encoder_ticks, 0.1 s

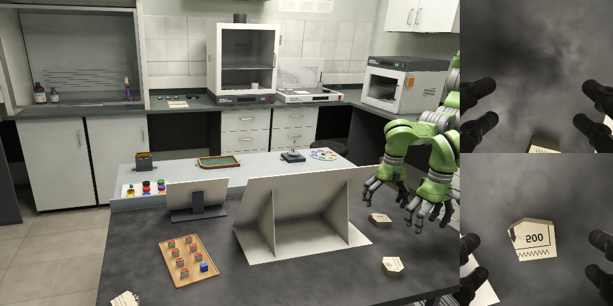R joints -36 27 53 22 134 128 -3, 531 124 87, -1 -1 -100, -99 13 1, 99, tips 18 -59 147, 18 56 147, -18 56 147, -18 -56 147. L joints 11 -18 82 51 115 153 -61, 481 276 98, -1 0 -100, 97 26 -1, 78, tips 18 49 147, 18 -45 147, -18 -45 147, -18 45 147. Torso joints 723. Base. Camera 1139 1041 637, -6 -93 -37, -100 6 2
1643,2358,2646,2294,3574,3505,2017,99,18,-59,147,18,56,147,-18,56,147,-18,-56,147,2172,1842,2977,2630,3359,3794,1358,78,18,49,147,18,-45,147,-18,-45,147,-18,45,147,723,0,0,2048

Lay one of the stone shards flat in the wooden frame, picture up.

1636,2393,2583,2307,3602,3465,2004,106,18,-61,146,18,60,146,-18,60,146,-18,-61,146,2202,1891,2972,2573,3392,3753,1611,92,18,54,147,18,-54,147,-18,-54,147,-18,54,147,721,0,0,2048
